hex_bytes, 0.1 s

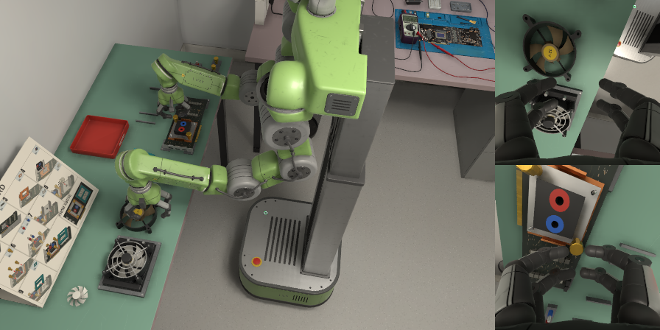R -283 1254 1132, -2 100 7, -99 0 -16, 21, tips 18 -19 131, 18 18 131, -18 11 130, -18 -11 129. L -301 1180 659, 0 100 0, 100 0 6, 61, tips 18 38 141, 18 -38 140, -18 -39 140, -18 39 140. Base. Camera 1295, 0 82 58, 100 0 0

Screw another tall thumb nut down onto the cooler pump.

80D83E8017CD80A551D538008217FF8007E780080080080080080080080080080080080080083A800800800800800800800800800800800800800800800
